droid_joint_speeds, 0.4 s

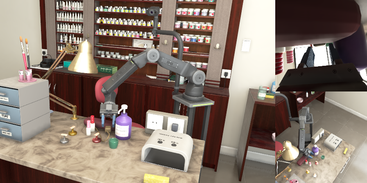R joints 10 62 71 63 55 -120, 559 17 61, 29 69 -66, -93 38 0, 44. Camera 954 1119 572, -43 -86 -27, -90 44 6

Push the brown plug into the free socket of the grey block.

[0.00, 0.07, -0.04, 0.03, -0.01, -0.04, 0.53]
